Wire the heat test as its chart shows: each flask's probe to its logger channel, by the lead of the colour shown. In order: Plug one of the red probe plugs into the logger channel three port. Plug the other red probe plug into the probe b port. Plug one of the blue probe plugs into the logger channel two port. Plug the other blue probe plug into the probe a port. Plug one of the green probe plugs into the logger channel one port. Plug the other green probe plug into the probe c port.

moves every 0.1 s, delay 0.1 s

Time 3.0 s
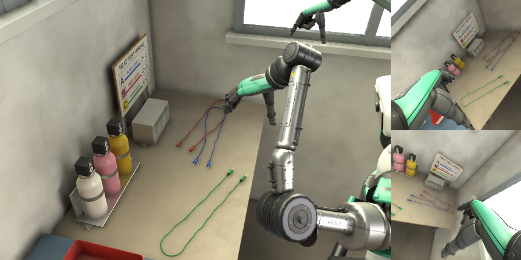C537 R598618542499600501418499558072t515488623i515606624m506544575r490540566l479539560e691614515 L535630439499600501582502442096t515512623i521394624m504394625r487393622l472396602e544643365

R499480500e501476497 L499480500e504481500
R500479500e500476497 L500479501e504480501
R500480500500500500500e500477497 L500480501e504481501
R499482501e500478497 L500482501e503483501
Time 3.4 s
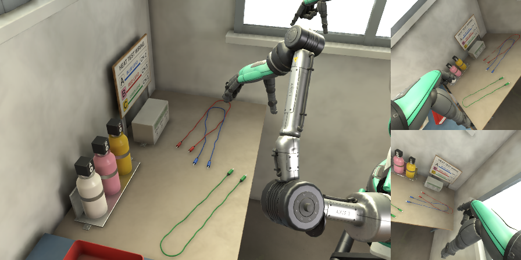C537 R598609542499600501418499557072t515488623i515605624m506544575r490540566l479539560e691604513 L535621439499600501582502443096t515512623i521394624m504394625r487393622l472396602e546634365

R499482501e500478497 L499482500e503483501
R499481500500500500500e500478497 L499481500e503483502
R499482500e500478498 L499481500e503483503
R499483501e500478499 L499482501e502484503
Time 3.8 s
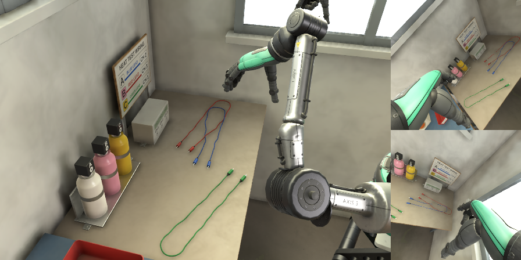C537 R597602542499600500418499557072t515488623i515606624m506544575r490540566l479539560e691594512 L535613439499600501582502443096t515512623i521394624m504394625r487393622l472396602e548627366

R499485501e501479499 L499486501499500499500e502486502
R499490501500500500500e501484500 L499490501e501490502
R499495501e500492501 L499495501
hold
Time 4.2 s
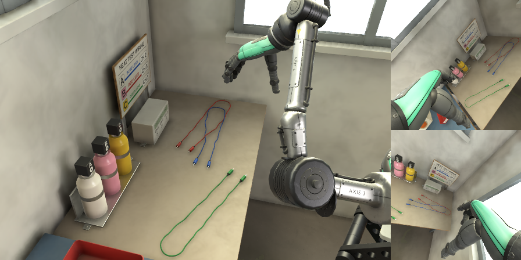C537 R597596542499600500418499557072t515488623i515606624m506544575r490540566l479539560e691586511 L534607439500600500582501443096t515512623i521394624m504394625r487393622l472396602e548621367

hold
R500498500500500500500
hold
R501499499
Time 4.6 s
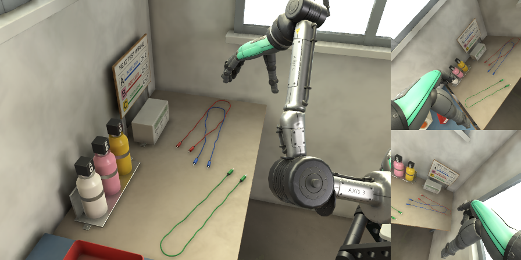C537 R596596543500600500418500557072t515488623i515605624m506544575r490540566l479539560e691585511 L534608440500600500582500443096t515512623i521394624m504394625r487393622l472396602e548621367

R501499499 B501500501
B504501505
B509502511
B514502517
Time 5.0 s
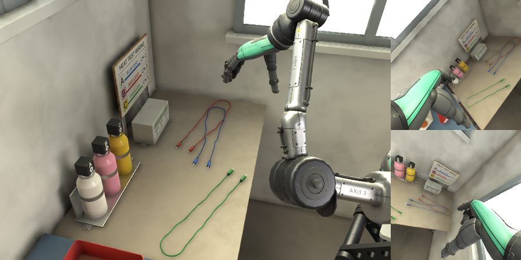C537 R595596542499600500418499557072t515488623i515605624m506544575r490540566l479539560e690585512 L533607439499600500582501443096t515512623i521394624m504394625r487393622l472396602e548621367

B519503523
B524504529
L498500500 B528505534
B531506538
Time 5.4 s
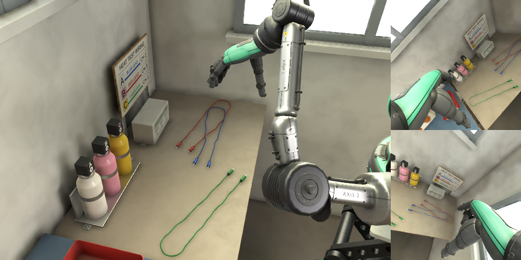C537 R577596541499600500414499550072t515488623i515605624m506544575r490540566l479539560e676585517 L523607433499600500587501450096t515512623i521394624m504394625r487393622l472396602e544621363

B535507542
B538508546
B539508548
B540508549
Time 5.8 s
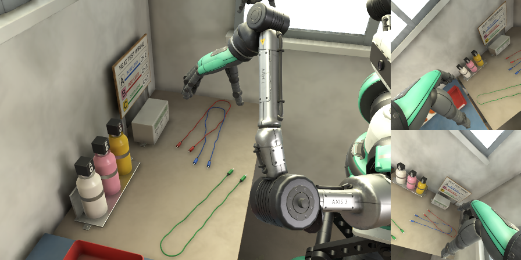C537 R547596536499600500408499539072t515488623i515605624m506544575r490540566l479539560e649585524 L507607421499600500592501461096t515512623i521394624m504394625r487393622l472396602e537621355

B541508550
B541509549
B539508548
B537507546
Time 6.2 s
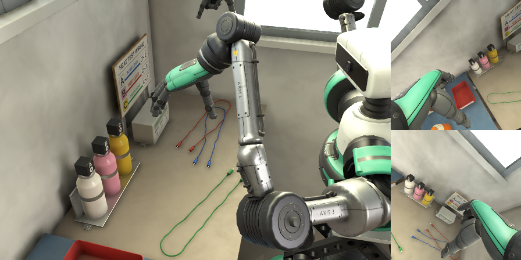C537 R513596525500600500403500525072t515488623i515605624m506544575r490540566l479539560e616585529 L491608406499600500597501475096t515512623i521394624m504394625r487393622l472396602e531621344

B535507543
B532507539
B528505534
B524504529
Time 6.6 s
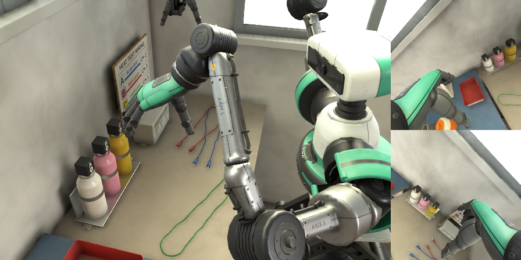C537 R486596511500600500401500512072t515488623i515606624m506544575r490540566l479539560e588585528 L479608391500600500599500488096t515512623i521394624m504394625r487393622l472396602e527621335

B520504524
B515503518
B510501511
B504500505
